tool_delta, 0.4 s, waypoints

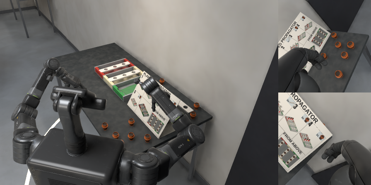R 112 823 1009, 0 100 0, 66 0 76, 68, tips 15 5 124, 23 88 126, 6 88 125, -10 40 66, -21 39 60. L -370 824 1106, 0 100 -1, -100 0 2, 72, tips 15 -3 124, 24 -90 126, 6 -90 125, -10 -40 66, -21 -39 60. Base. Camera 1157, 0 59 81, 100 -1 0

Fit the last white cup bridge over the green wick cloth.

R499501501500500500499t500500500i500500500m500500501r500500500l499500500 L499499500500500500499t500500500i500499500m500499500r500500500l500500500 B511393645
